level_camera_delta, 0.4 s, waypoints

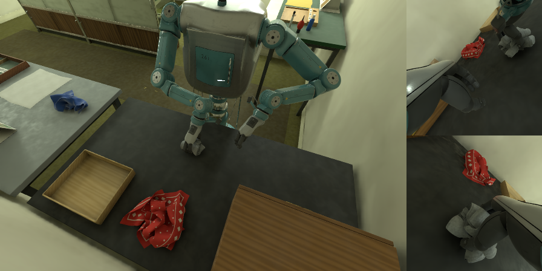R -50 753 491, 0 100 0, -59 0 -81, 43, tips 15 15 125, 21 71 125, 4 75 125. L 171 678 471, -10 99 -10, 66 14 74, 26, tips 15 -26 124, 21 -67 125, 4 -67 125. Base. Camera 781, 0 80 60, 100 0 0

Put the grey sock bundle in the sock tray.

R500434500500500500497t500501500i500498501m500497500 L500500500500500500499t500500500i500499500m500500500 B500500500
